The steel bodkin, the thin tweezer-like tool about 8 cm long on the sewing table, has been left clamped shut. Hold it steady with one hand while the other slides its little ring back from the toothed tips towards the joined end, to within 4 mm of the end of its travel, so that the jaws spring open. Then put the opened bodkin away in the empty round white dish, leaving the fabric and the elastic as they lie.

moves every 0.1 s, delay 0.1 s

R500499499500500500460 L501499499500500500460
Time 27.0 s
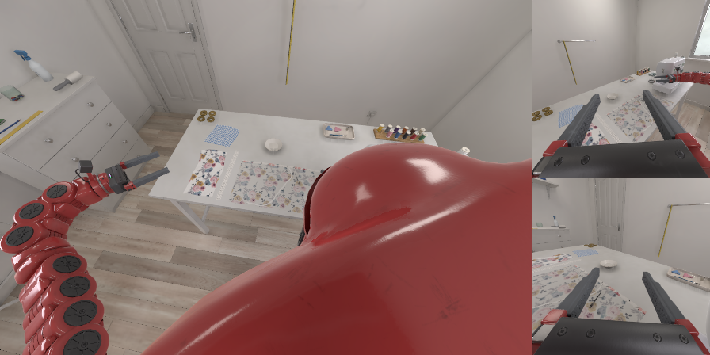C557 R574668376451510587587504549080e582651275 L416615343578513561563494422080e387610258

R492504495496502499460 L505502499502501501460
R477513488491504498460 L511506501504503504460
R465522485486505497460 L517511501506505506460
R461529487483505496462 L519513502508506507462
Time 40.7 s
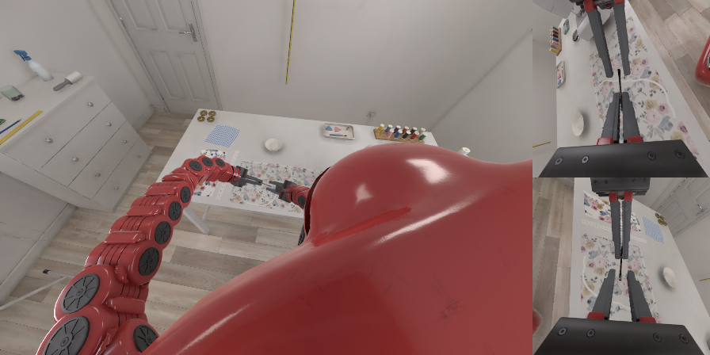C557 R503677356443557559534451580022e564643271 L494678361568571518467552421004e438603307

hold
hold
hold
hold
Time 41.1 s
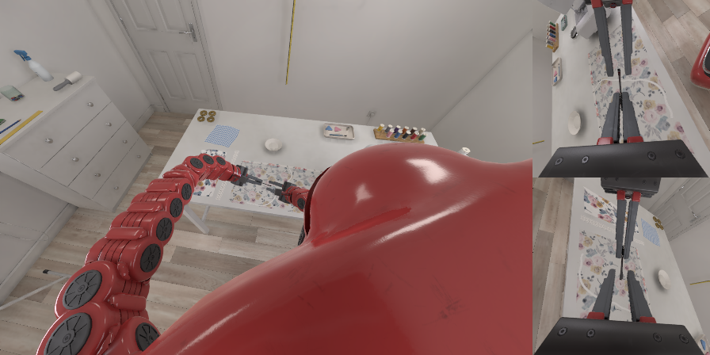C557 R503677356443557560533449580022e563644270 L494678361568571517467551420004e438603307

R500499499500500500478
hold
hold
hold
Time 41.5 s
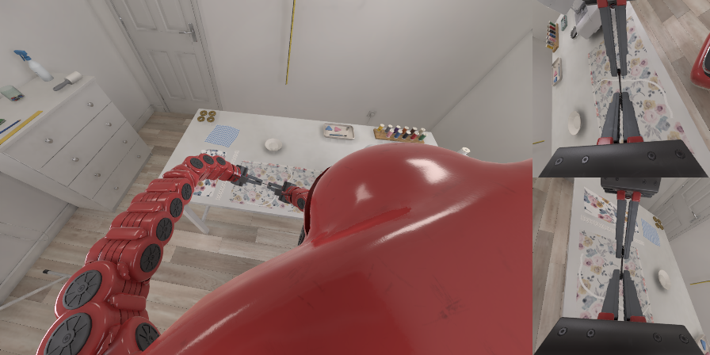C557 R503677356443557560533449580004e563644270 L494678361568571517467551420004e438603307

L500499498
hold
L500499498500500500518
hold
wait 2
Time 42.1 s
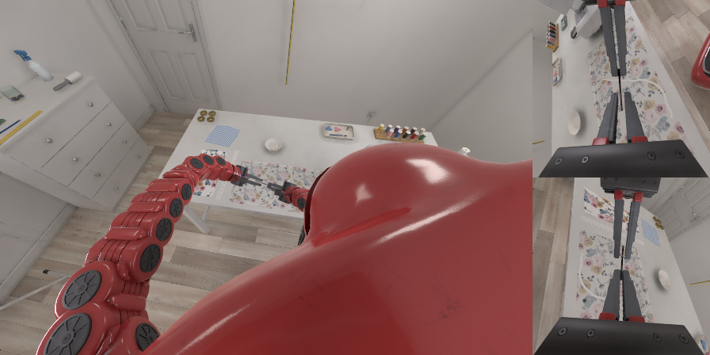C557 R503677356443557560533449580004e563644270 L494678361568571517467551420022e438603307

L498496498
L493491497
L483481495
L471468492
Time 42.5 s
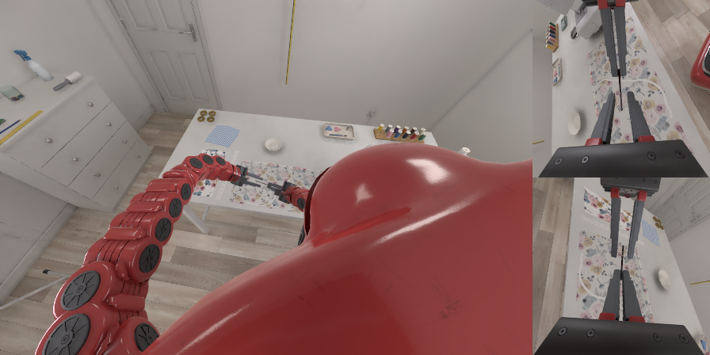C557 R503677356443557560533449580004e563644270 L493677360568571517467550420022e436601306

R501499503500501501500 L466464490
R503500512499502502500 L470468490
R507503527497505504500 L480478492
R510508546495508506500
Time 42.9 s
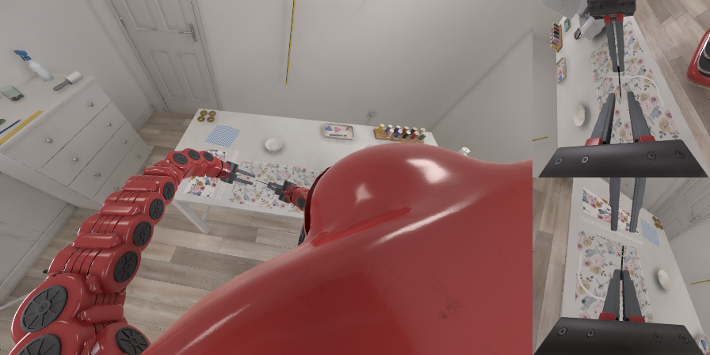C557 R505677360443556560536451580004e564645274 L483666358567572518467551420022e429592303

R511510560494511508500e492516551
R511512568493513508500e487516556
R510512568492515508500e483513556
R509511569492516508500e481508557
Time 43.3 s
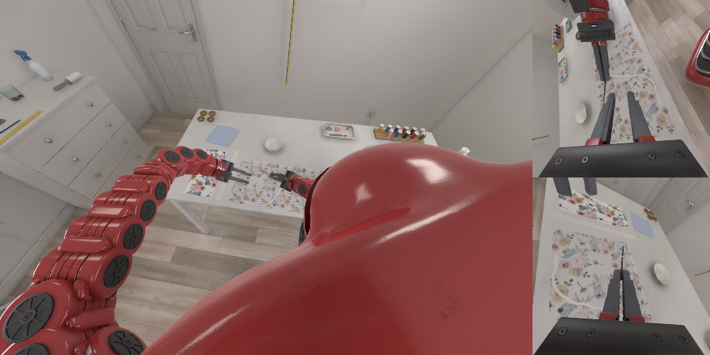C557 R507681378444556562548460578004e561650291 L482665357568572518467551420022e428591302

R509512569492516508500e478505556
R510512569492517507500
R509513570492518507500
R509514569491519507500
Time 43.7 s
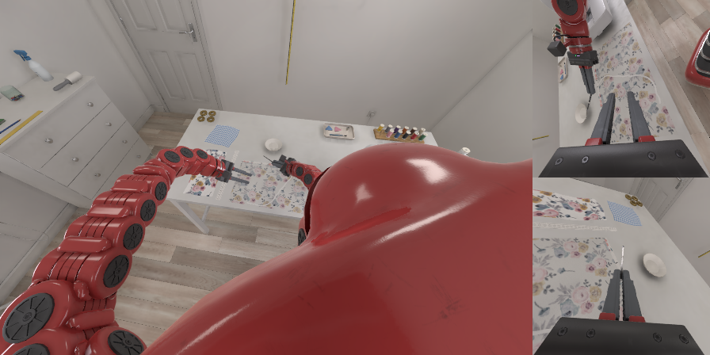C557 R511687404451557566566475571004e554651310 L482665357568572517467551420022e428591302

R508514569491520507500
R508514567490521507500 L499498498
R507515563489522506500
R507516557489523505500
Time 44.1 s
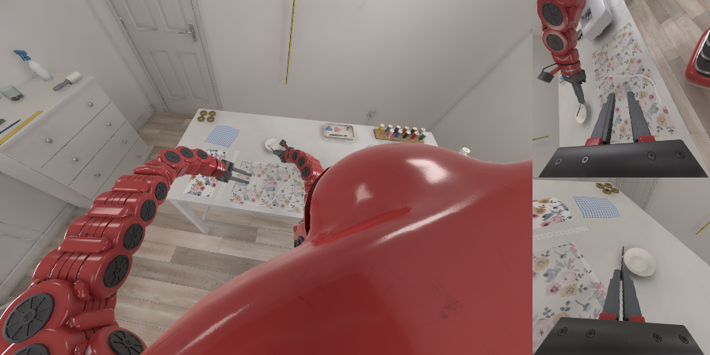C557 R514692427460561569581489557004e544646330 L482665357568572517467550420022e428591302

R505516545489521504500
R503513531491518503500
R502510519493513502500
R500506509496509501500
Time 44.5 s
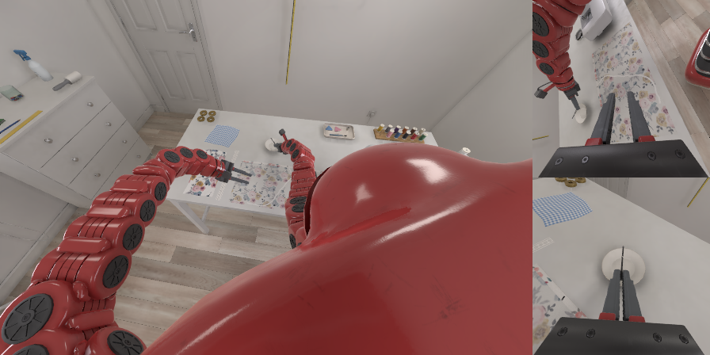C557 R515697439470566569591498541004e533637344 L482665357568571517467550420022e428591301

R500501505498505500500
R500501501
R500499500499501500500
hold
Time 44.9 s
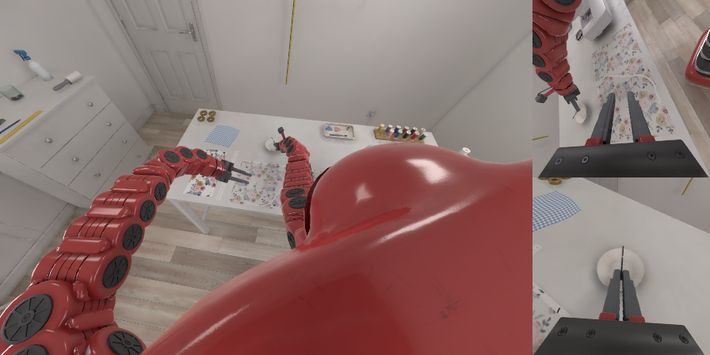C557 R515699441474568568593500536004e531635347 L482665357568571517467550420022e428591301

R501498499
hold
hold
hold
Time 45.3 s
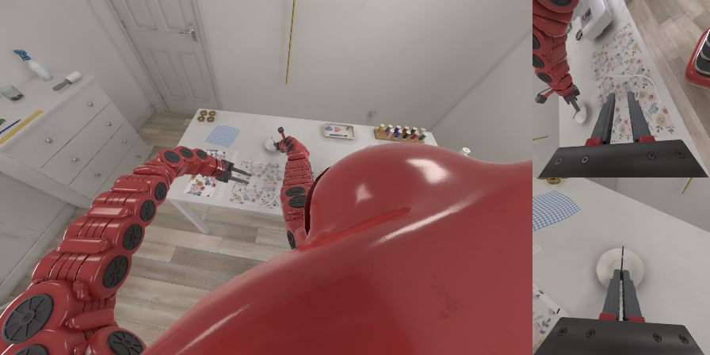C557 R515699442474568568593500536004e531634347 L482665357568571517467550420022e428591301

hold
hold
R499497498
hold
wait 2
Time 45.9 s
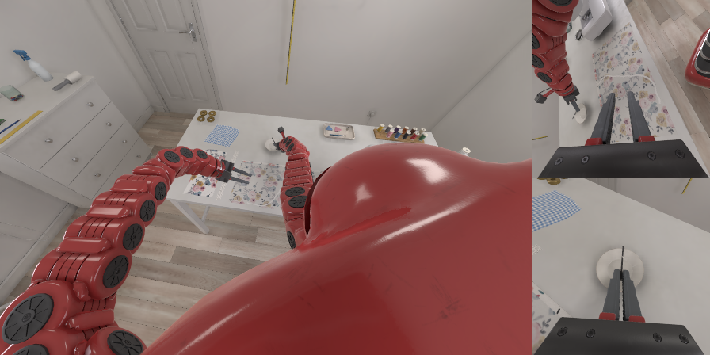C557 R515699441474568568593500536004e531634347 L482665357568571517467550420022e428591302

R499507498
R498515498
R499519498
R499515498501500499500
R499510497
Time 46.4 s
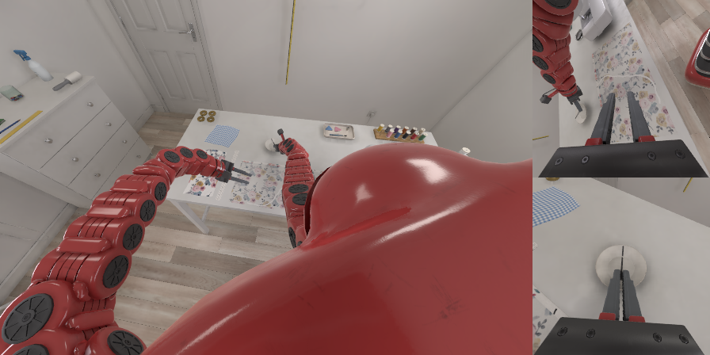C557 R515704442474568568593501536004e531635350 L482665357568571517467550420022e428591301

R499505497 L500499498
hold
hold
hold
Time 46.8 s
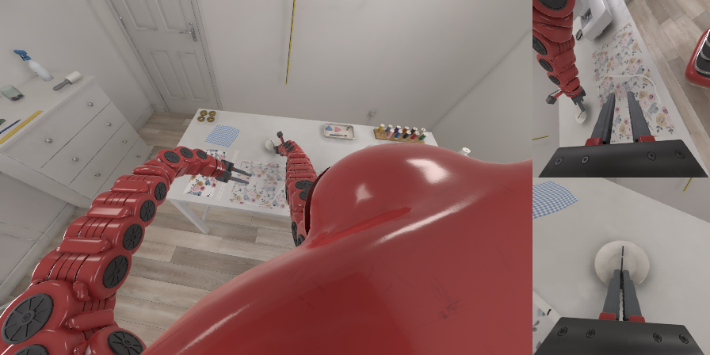C557 R514706441474568569593499536004e531635350 L482665357568571517467550420022e428591301

hold
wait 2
R500497497
hold
hold
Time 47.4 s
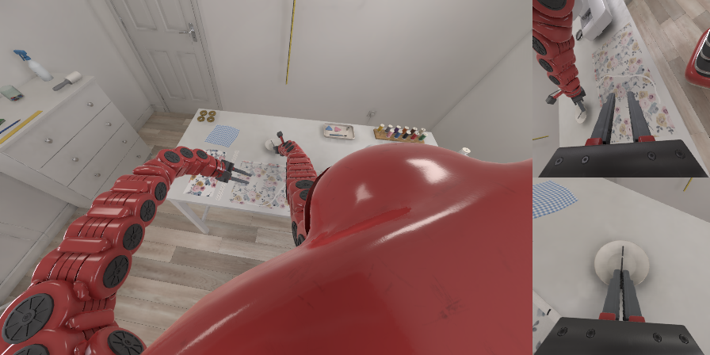C557 R515706441474568568593500536004e531635350 L482665357568571517467550420022e428591301

hold
R500497497500500500511
hold
hold
R499498498
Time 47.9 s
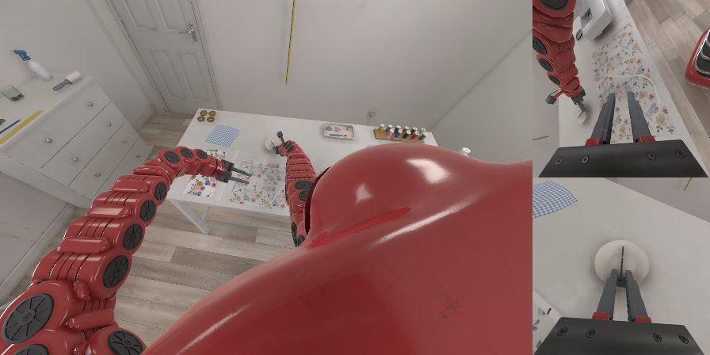C557 R515706441474568568593500536015e531635350 L482665357568571517467550420022e428591301

R499497498
R500491496
R502484492500501501500e500509484
R505472486
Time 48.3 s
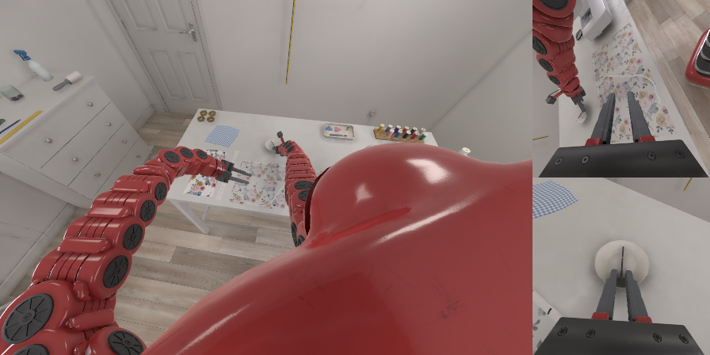C557 R514705441474568568593500536015e530636348 L482665357568571517467550420022e428591301

R509463478500501500515
R511456473
R510456469
R508463470
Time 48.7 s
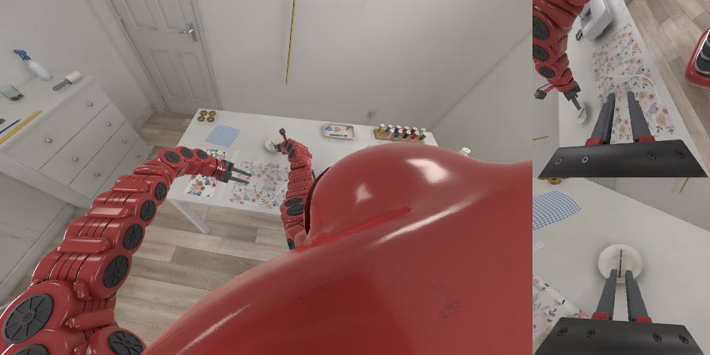C557 R518692433475568569594500534030e538639336 L482665357568571517467550420022e428591302

R506471475
R503483483
R502491491500499500500
hold
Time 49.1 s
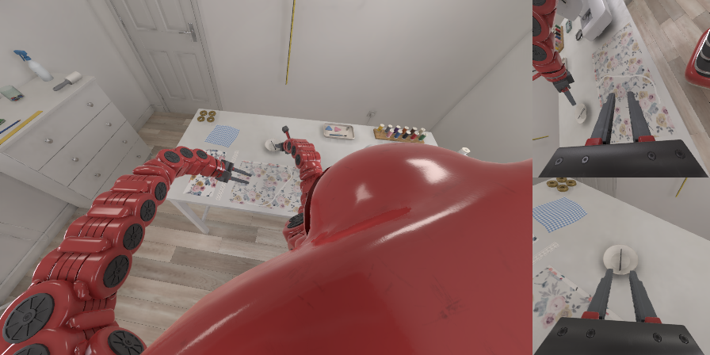C557 R519685427475568569594499535030e545637331 L482665357568571517467550420022e428591302

hold
hold
hold
hold
R500499499
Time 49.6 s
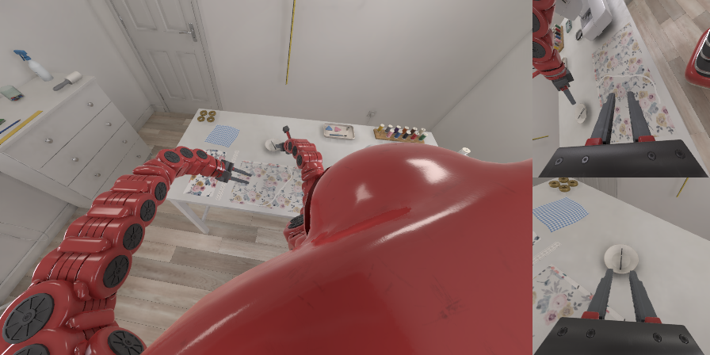C557 R520685427475568569594499535030e546637330 L482665357568571517467550420022e428591302

hold
R501499499
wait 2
R500498499
hold
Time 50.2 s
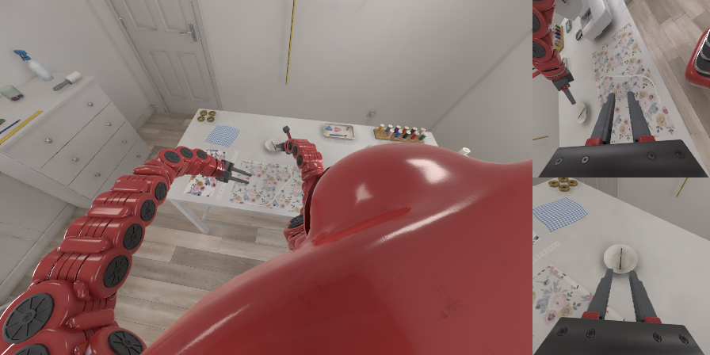C557 R520685427475568569594499535030e546637330 L482665357568571517467550420022e428591302

hold
hold
hold
hold
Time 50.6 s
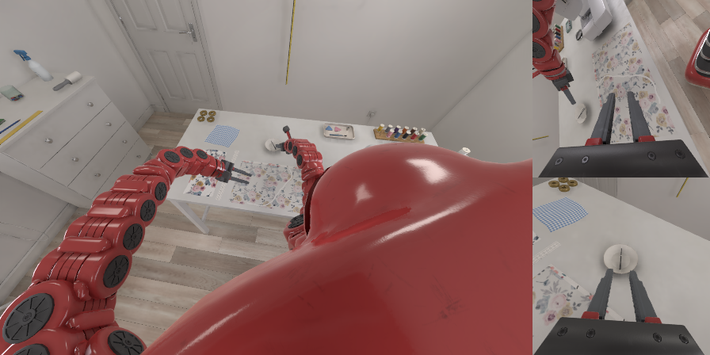C557 R520685427475568569594499535030e546637330 L482665357568571517467550420022e428591302

hold
hold
hold
hold
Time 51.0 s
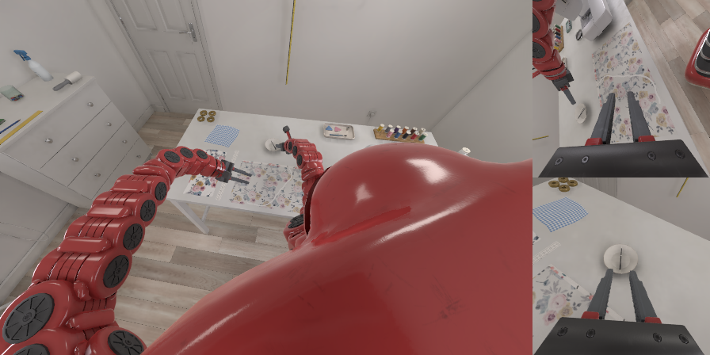C557 R520685427475568569594499535030e546637330 L482665357568571517467550420022e428591302

done
